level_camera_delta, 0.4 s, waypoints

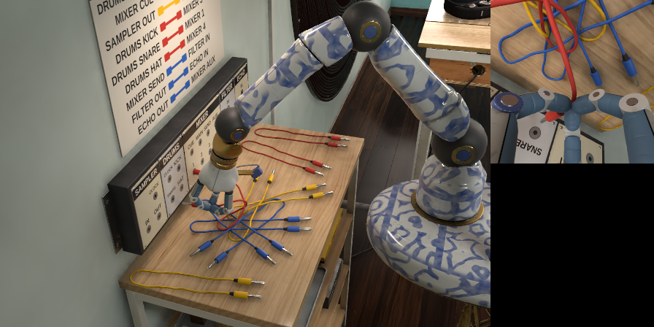R -124 800 1005, -28 96 11, -24 4 -97, 1, tips 0 -10 133, 7 5 132, -5 3 134. Base. Camera 896, -3 56 83, 100 5 0

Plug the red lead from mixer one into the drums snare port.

R482500505506498513499t500507495i492494494m510493491 B500500500
